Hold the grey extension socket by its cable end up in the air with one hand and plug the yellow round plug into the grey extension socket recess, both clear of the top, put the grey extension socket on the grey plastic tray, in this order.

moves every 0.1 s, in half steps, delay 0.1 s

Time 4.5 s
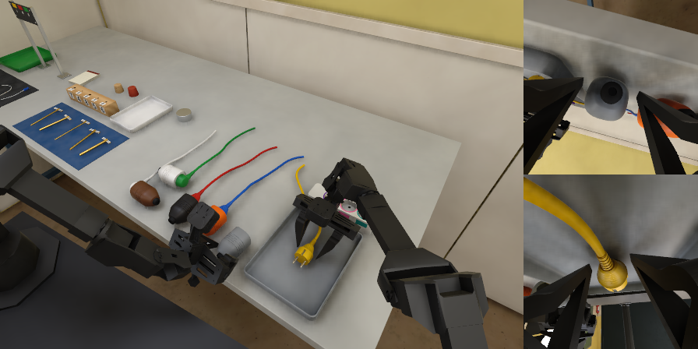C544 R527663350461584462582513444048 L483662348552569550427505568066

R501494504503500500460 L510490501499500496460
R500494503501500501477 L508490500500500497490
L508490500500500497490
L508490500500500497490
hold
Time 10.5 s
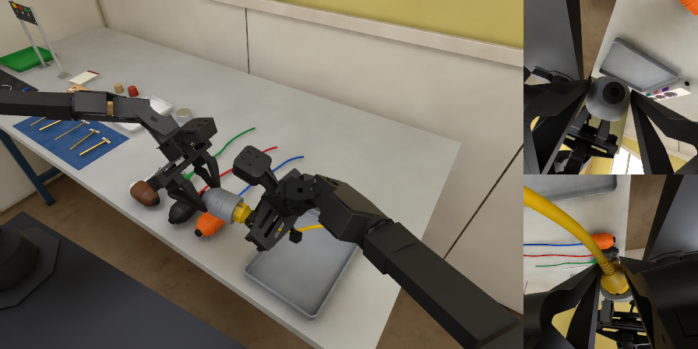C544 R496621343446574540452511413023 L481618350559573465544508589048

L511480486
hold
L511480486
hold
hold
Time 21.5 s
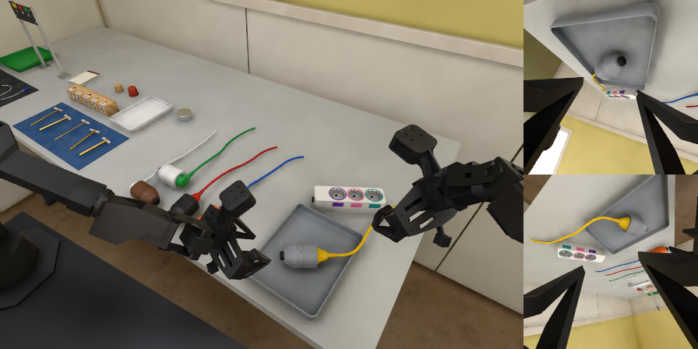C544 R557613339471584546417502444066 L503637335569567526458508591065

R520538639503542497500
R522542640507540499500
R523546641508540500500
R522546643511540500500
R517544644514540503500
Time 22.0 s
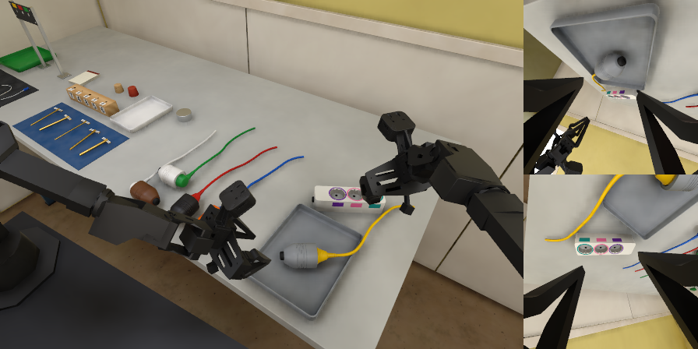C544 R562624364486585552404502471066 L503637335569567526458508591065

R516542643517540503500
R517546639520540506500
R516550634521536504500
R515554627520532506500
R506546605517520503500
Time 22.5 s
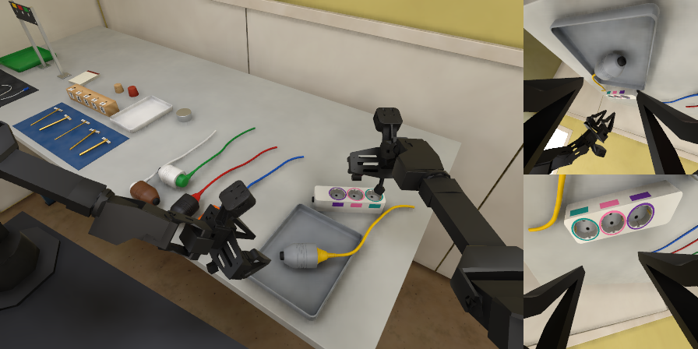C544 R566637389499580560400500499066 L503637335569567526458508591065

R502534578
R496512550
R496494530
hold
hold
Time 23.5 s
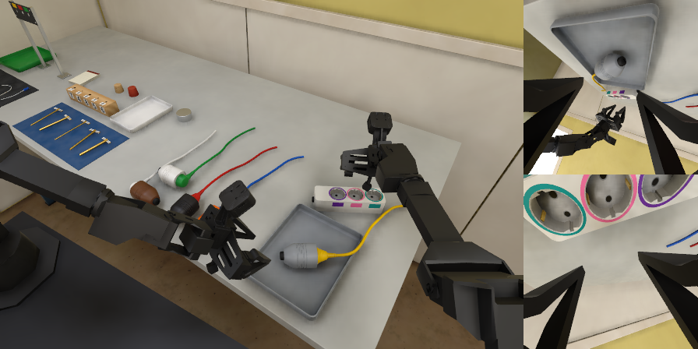C544 R567646401503577564400499505066 L503637335569567526458508591065

R503526525
R503526525503504497500
R501522521504504496500
R500504514506504494500
R499484504507504496500
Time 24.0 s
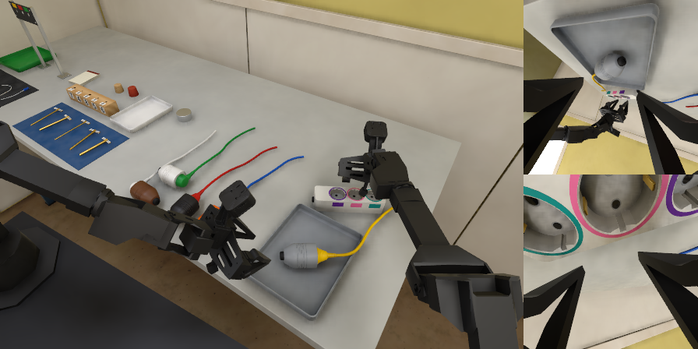C544 R568655404505578562400501508066 L503637335569567526458508591065

R497466494508506497500
R496460482508512497500
R497444475510520499500
R497438469511532500500
R496438467510536501500
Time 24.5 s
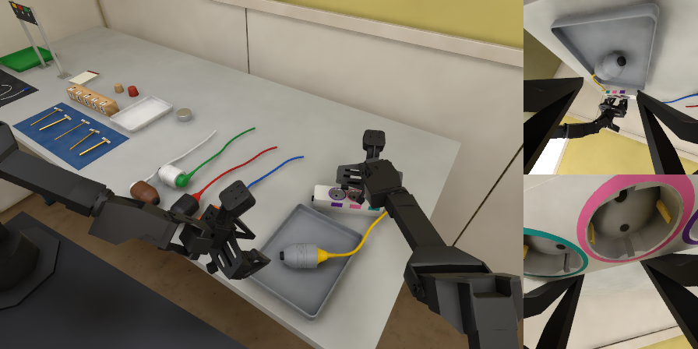C544 R569659402511578561401503514066 L503637335569567526458508591065

R494440466513540501500
R491442466511540500500
R489444466510540501500
R489446472508534500500
R487446479508528500500
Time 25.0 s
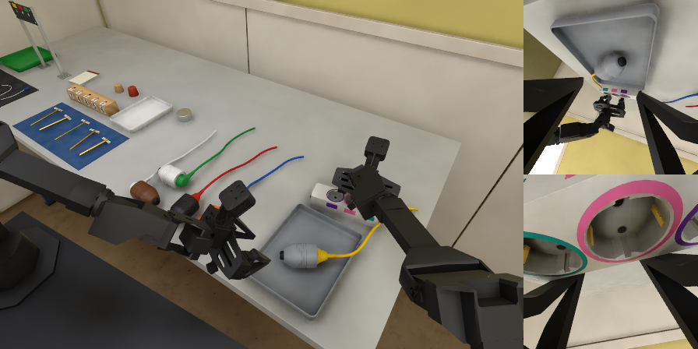C544 R569658393528578556410502543066 L503637335569567526458508591065

hold
R492446497
hold
hold
R492424509510498501500
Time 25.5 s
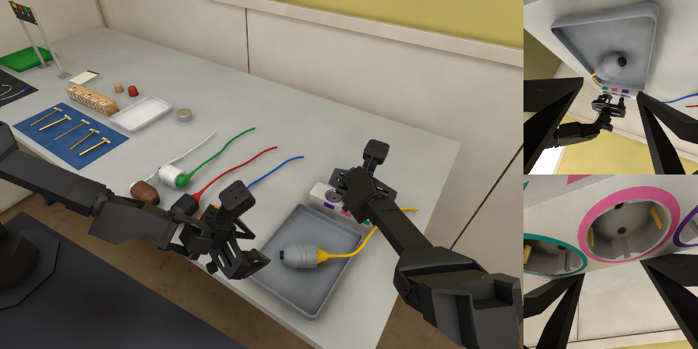C544 R568658391534577553414502551066 L503637335569567526458508591065

R492398511511496503500
R497362503
R504328493
R514308472517492500500
R522310446520486497500
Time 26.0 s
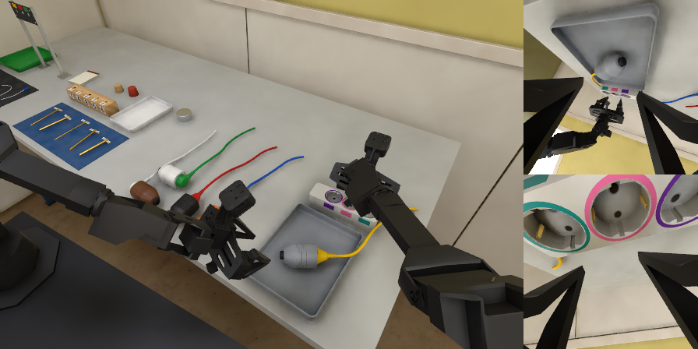C544 R567652390533578553413503549066 L503637335569567526458508591065

R529332419520480497500
R532352405523476497500
R536368392523472497500
R538380382523472497500
R536392375523470497500
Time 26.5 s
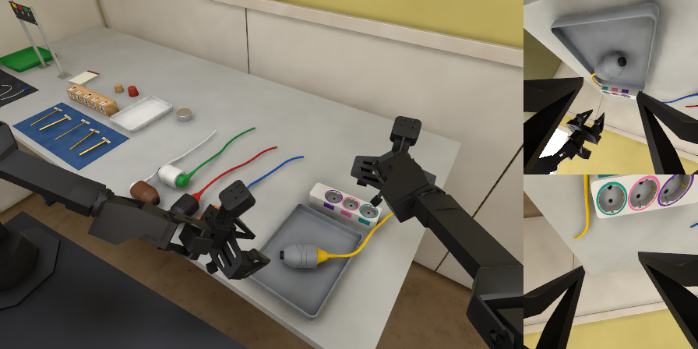C544 R572631376527574561407503538066 L503637335569567526458508591065

R535406374524470499500
R529422388521472499500
R525438412520478500500
R518450442517486500500
R510458467
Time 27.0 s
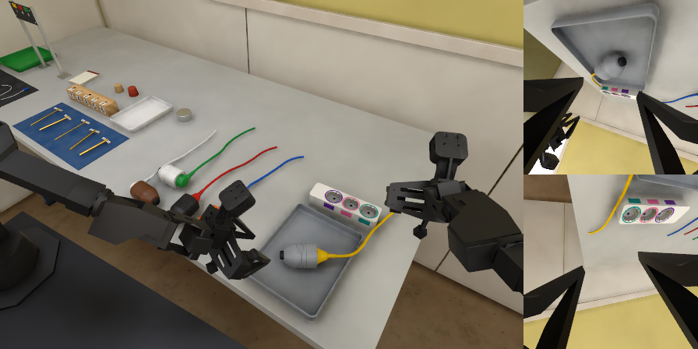C544 R578621353514569571401503517066 L503637335569567526458508591065

hold
hold
hold
hold
hold
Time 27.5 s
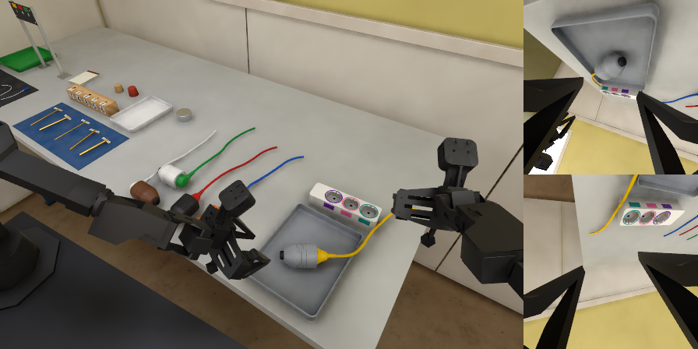C544 R579620351512568573401502515066 L503637335570567526458508591065

hold
hold
hold
hold
hold
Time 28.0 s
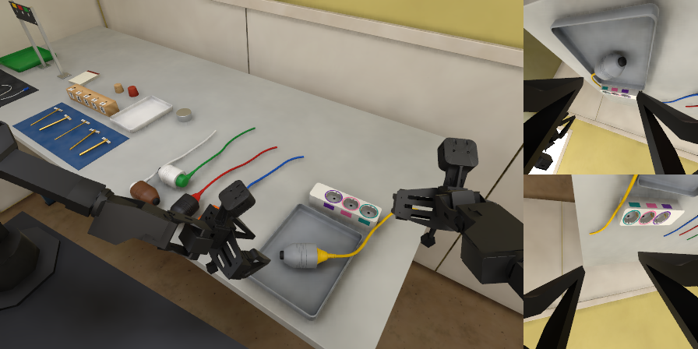C544 R579620350512568573401502515066 L503637335570567526458508591065

hold
hold
hold
hold
hold
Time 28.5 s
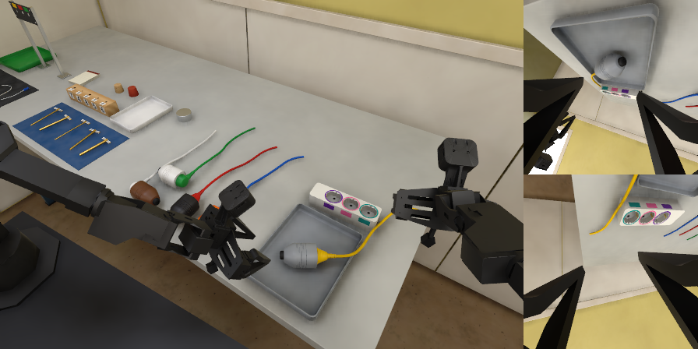C544 R579620350512568573401502515066 L503637335570567526458508591065

done
